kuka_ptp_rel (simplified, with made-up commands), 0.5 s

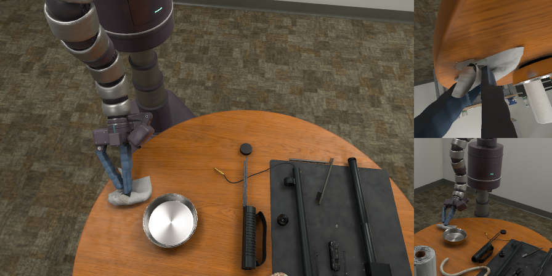R joints 32 33 10 26 -19 -26 3, 501 -359 22, 69 -42 -59, 59 80 12, 2. Torso joints 377. Camera 908 -385 873, -40 33 -86, 62 79 1

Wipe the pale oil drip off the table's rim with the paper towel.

PTP_REL {A1 2.61, A2 0.03, A3 1.22, A4 0.67, A5 -1.86, A6 -0.64, A7 -1.21}
GRIP(0.1)
